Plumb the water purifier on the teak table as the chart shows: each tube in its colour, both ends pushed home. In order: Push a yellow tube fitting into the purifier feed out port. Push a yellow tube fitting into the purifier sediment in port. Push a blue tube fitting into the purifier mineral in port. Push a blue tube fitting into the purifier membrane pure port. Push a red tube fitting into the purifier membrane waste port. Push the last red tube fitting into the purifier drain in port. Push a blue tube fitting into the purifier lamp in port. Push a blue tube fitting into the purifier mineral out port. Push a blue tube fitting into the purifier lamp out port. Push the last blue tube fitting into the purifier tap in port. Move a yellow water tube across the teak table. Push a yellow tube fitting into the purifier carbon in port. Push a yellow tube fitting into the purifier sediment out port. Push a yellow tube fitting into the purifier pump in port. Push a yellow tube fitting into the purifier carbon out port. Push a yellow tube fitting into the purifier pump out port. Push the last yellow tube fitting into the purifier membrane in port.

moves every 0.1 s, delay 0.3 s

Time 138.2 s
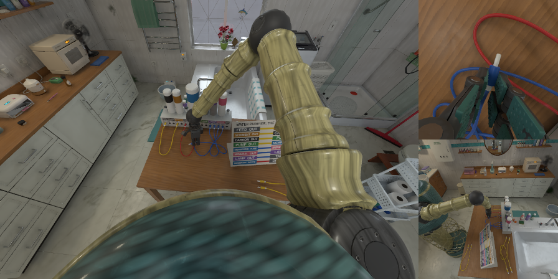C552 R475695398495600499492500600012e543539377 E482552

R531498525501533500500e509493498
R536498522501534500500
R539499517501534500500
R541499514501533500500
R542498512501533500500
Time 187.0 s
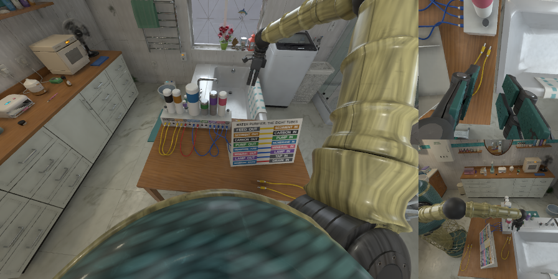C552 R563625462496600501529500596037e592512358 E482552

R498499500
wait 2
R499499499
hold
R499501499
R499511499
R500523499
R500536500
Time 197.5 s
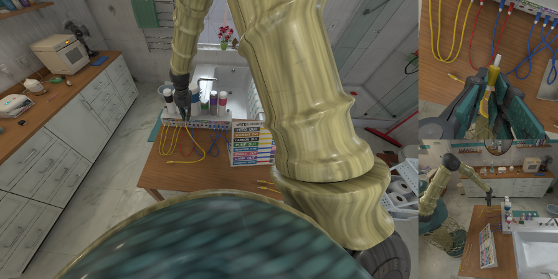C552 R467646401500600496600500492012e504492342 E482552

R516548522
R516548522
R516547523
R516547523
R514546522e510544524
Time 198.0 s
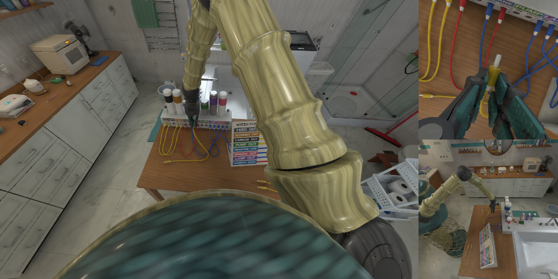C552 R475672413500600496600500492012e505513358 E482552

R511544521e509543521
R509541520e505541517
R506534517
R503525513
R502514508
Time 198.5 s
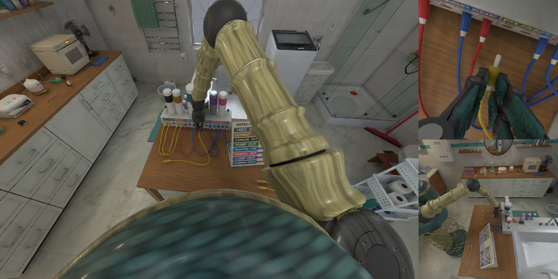C552 R481697424500600496600500492012e509537369 E482552

R501505503
hold
hold
hold
hold
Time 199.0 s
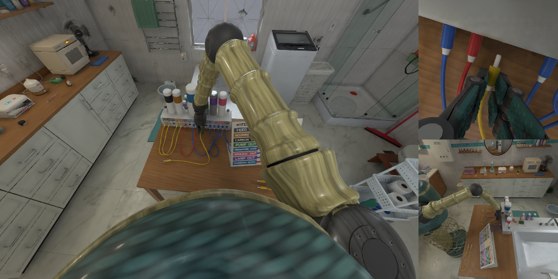C552 R482704428500600497600500492012e509545372 E482552

hold
R501500501
hold
R500500500499500500500
hold
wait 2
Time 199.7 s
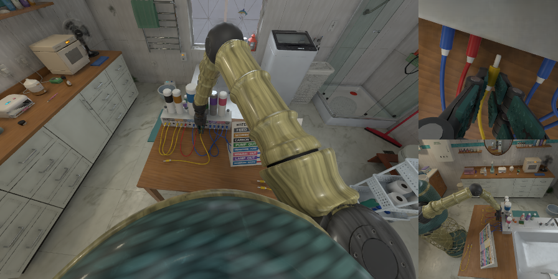C552 R482704429500600497600500493012e510545372 E482552

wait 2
R500499504
R501498508
R501498510
R501499512
R501500515
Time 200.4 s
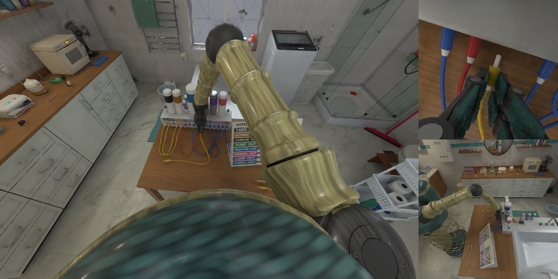C552 R482704430500600496600500493012e510546373 E482552

R502500518
R502499515
hold
hold
hold
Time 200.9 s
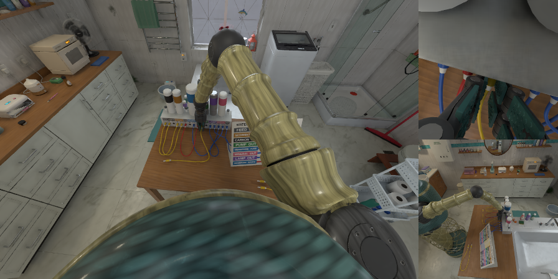C552 R482704436500600495600500493012e512550375 E482552

R500499502
R500500500502500500510
hold
hold
R499499499
R499498498
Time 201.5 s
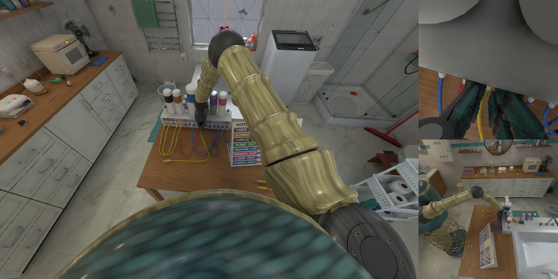C552 R482704436500600497600500493020e511549374 E482552

R499490498
R499480497
R496471492500496500500
R491469484500491500503
R482479474500481500500
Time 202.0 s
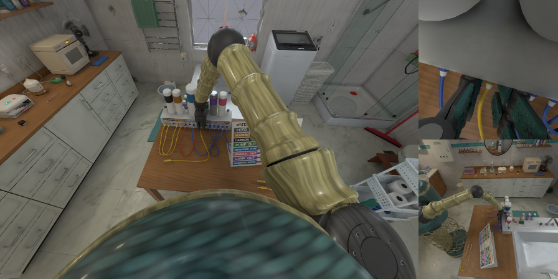C552 R482701436500600497600500493023e511545372 E482552

R473492465500473499500
R473500466501473499500
R477501472501477500500
R483500478500482500500
R488500484500487501500
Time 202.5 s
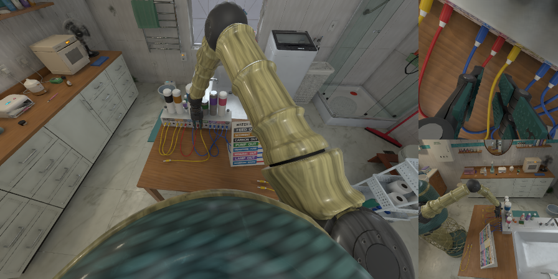C552 R473691423501600498597500525026e506532367 E482552

R494500492500493501500
R498500497
R498500499
hold
R500500500
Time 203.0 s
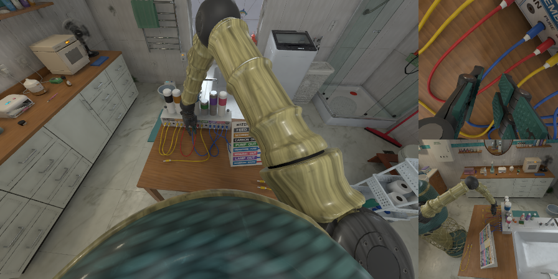C552 R467691414500600500588500548026e504530365 E482552

R501500500
hold
hold
R500500499
R498501496499497499500
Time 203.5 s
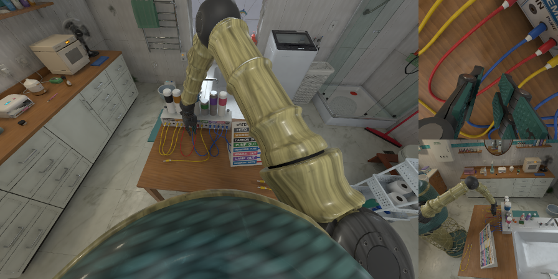C552 R467691414500600499588500548026e504530365 E482552

R495503490498494499500e503503502
R491506483498490499500e504504503
R488508476497486499500e504506504
R485508471497482500500e504506504
R482508468497479500500e505508505
R479507466497476500500e505509505
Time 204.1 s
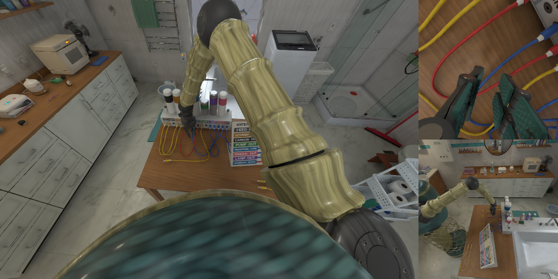C552 R464693408502600497581500558026e505532366 E482552

R477505466497474501500e507510506
R476503466498473501500e508510506
R474501467500473502500e508510506
R473498470501474503500e508510506
R474496474501476504500e508510506
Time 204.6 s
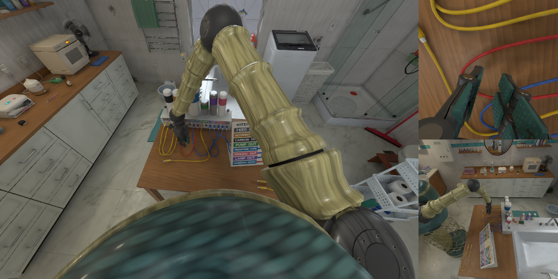C552 R453697390504600493549504587026e507537369 E482552

R476495477501477504500e507509505
R477495481502480504500e506508504
R480494485503484504500e506507504
R484495488502488503500e505505503
R489496492501492503500e503503502
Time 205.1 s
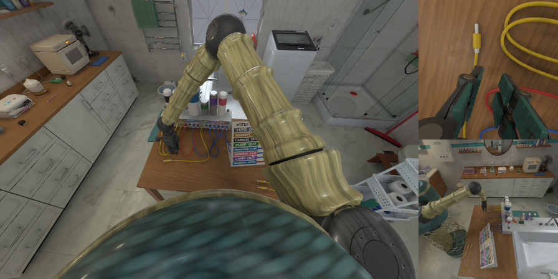C552 R439695376501600497504503600026e510541371 E482552

R494498496501495502500e502502501
hold
hold
hold
hold
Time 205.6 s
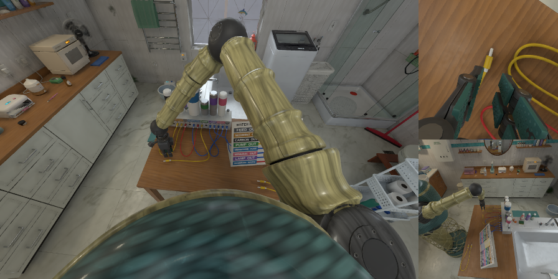C552 R433693371496600500486500599026e512543372 E482552

hold
R500509499500500500512
R500518499
R500521500
R500518501
R500511500
hold
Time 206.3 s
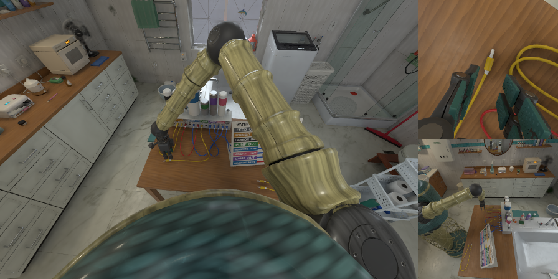C552 R433698371496600500486500599038e509547373 E482552

hold
hold
hold
R500509497500499500488e500509502
R500518495
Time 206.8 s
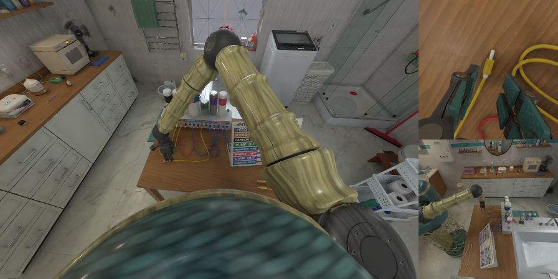C552 R433702371496600500486500599038e508549373 E482552

R500523496
R499520500
R500513499
R501506500500500500500
hold
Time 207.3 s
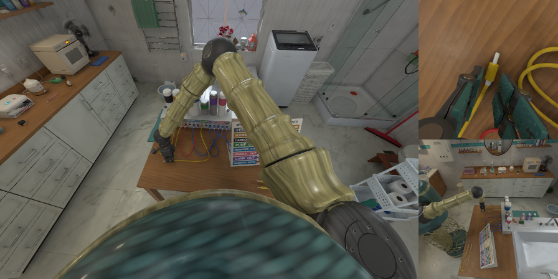C552 R433711370496600499485500599026e506556373 E482552

R500501500
hold
R500501500500500500474
hold
hold
hold
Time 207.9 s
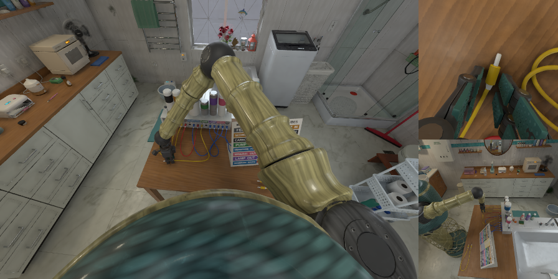C552 R433712370497600499485500599026e505557373 E482552

hold
hold
R499489500
R499476502e509482500
R497460506500504500500e512473499
R495450509500510499500e515467498
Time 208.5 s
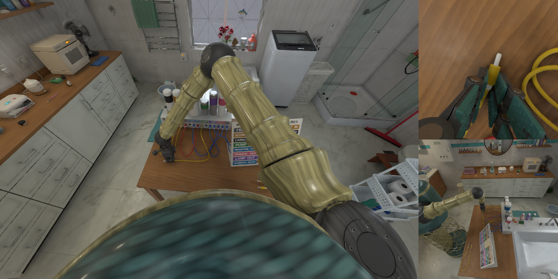C552 R433712370497600499485500599012e506555373 E482552

R492442514500520499500
R491441515499529500500
R490447517499534500500e505463489
R490457521500536499500e501473490
R489476527500536499500
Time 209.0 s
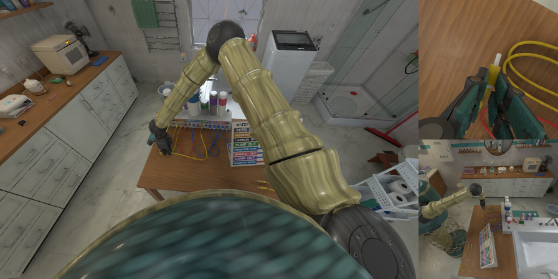C552 R430687375497600500507500600012e511536370 E482552

R487495533500537500500
R487517539500536500500
R488531544500536500500e479535505
R494534549500536500500e484542508
R501530553501536500500e488538506
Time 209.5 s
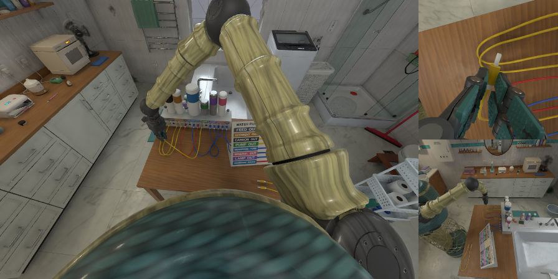C552 R424673389498600501569500572012e506532367 E482552

R507525555501535500500e492537506
R510524553501532500500e496536505
R509528546501524500500e496539504
R506532536501516500500e495541502
R505529524501508500500e495535501
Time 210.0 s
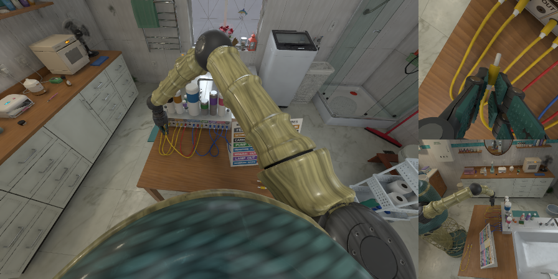C552 R423689417500600500599500513012e501555371 E482552

R503522514e499525500
R501512506
hold
R501500500501500500500
hold
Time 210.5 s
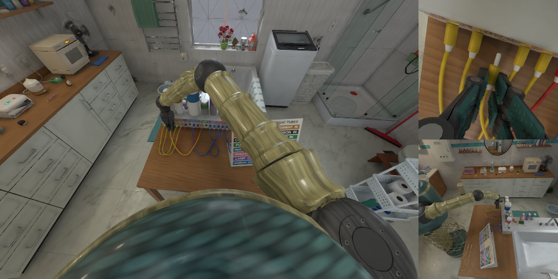C552 R426703432500600500600500492012e499572372 E482552

hold
hold
hold
R499501505
R499501509
R500501511
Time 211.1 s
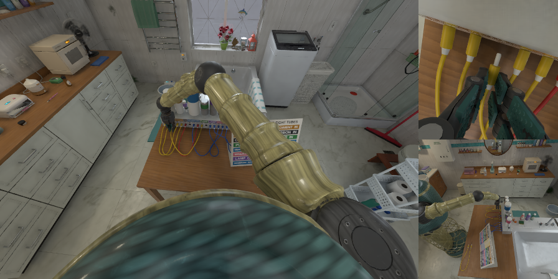C552 R426703432500600500600500492012e499571372 E482552

R501500512
R501500515
R501500518
R501500514
hold
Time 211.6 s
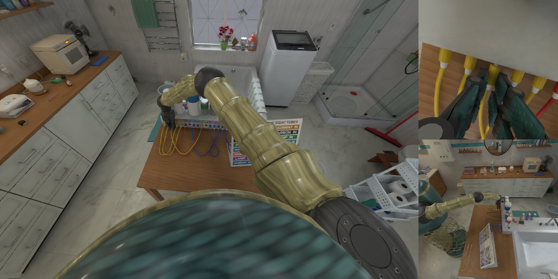C552 R426704438500600500600500492012e498577372 E482552

R501500507
hold
hold
R500500503
R499500500502500500510
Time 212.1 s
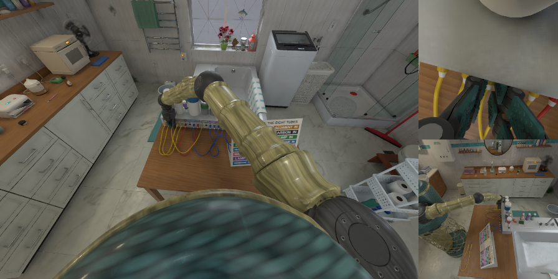C552 R426704440500600499600500492012e498579372 E482552

R499500499
hold
R499499499
R499498499
R499491498
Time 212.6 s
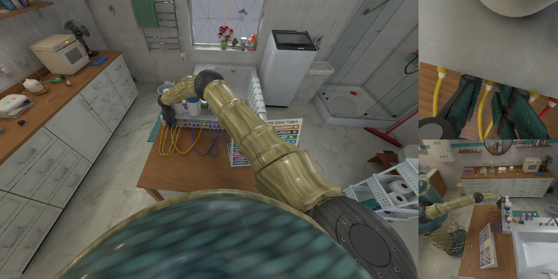C552 R426704439500600501600500492023e498578371 E482552

R500482497
R500472494
R501469489499500500504e511468502
R501472478
R503479467500500500507
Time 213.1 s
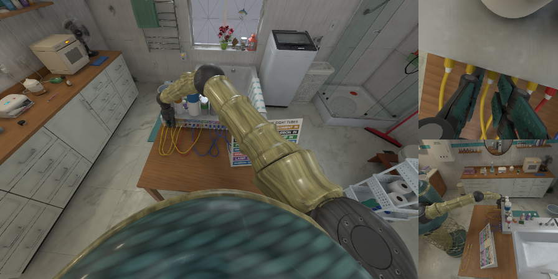C552 R426697438500600501600500492023e499570372 E482552

R503484458
R503486455499500500504
R503488455e502467493
R503490460e501471492
R502493469e499479493
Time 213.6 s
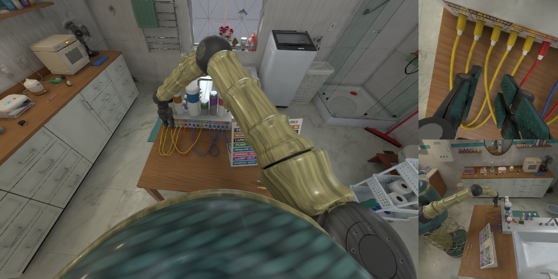C552 R428686420500600501600500492036e502548370 E482552

R501495479e498486495
R500498489e499494498
R500500497500500500503e500499500
R500500500
hold
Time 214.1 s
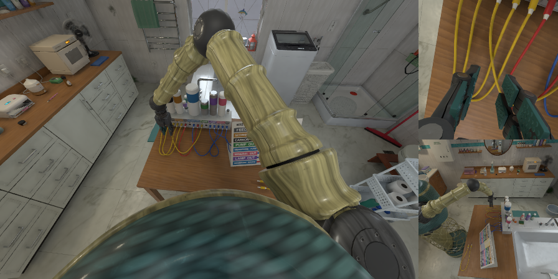C552 R429682406500600501600500492036e501537367 E482552

hold
hold
hold
B499500499
B493500489
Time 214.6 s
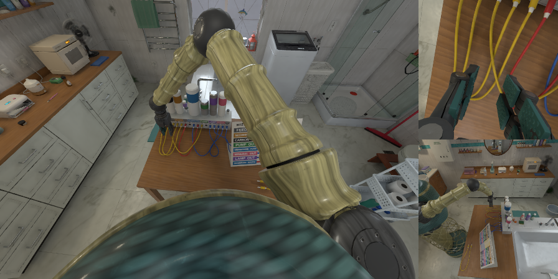C552 R429682405500600501600500492039e502537367 E482552

B482500472
R503498498 B472501457
B468501450
R503497498 B470501454
B478501467
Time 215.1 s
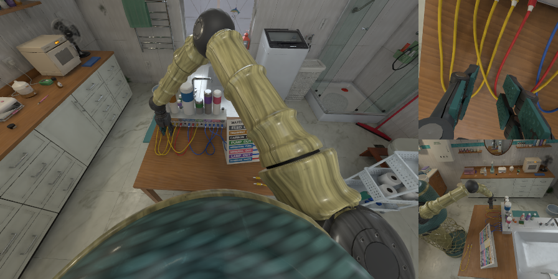C552 R429683405501600501600500492039e502537366 E482552

hold
R495503501
hold
R500499499
hold
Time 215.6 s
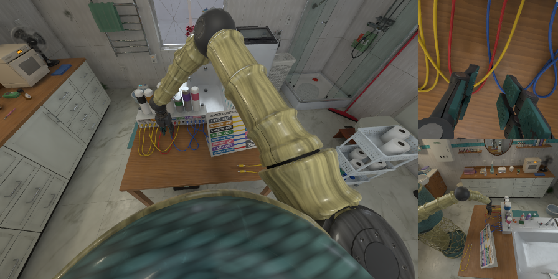C552 R429682405500600501600500492039e502537367 E482552

hold
hold
hold
hold
hold
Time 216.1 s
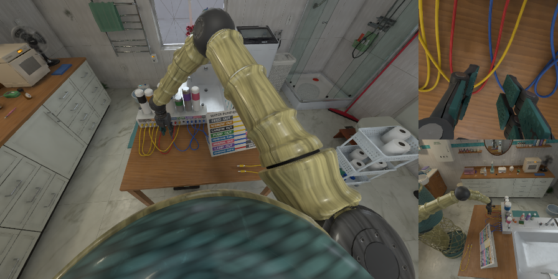C552 R429682405500600501600500492039e502537366 E482552

hold
R501501499
R505502497499499500500
R509502495499497499500e511502505
R514504493498496499500e517505508
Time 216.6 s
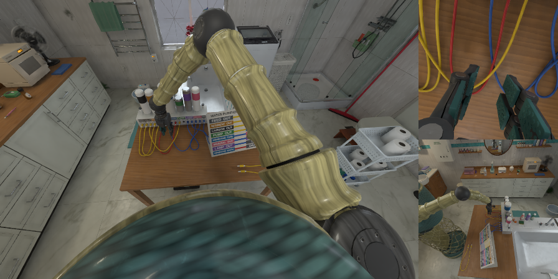C552 R429682405500600501600500492039e502537367 E482552

R517506491498495499500e522506510
R520506489498494498500e525507511
R523505487497493498500e529507511
R524505486497492499500e533509512
R525504486498491499500e537510512
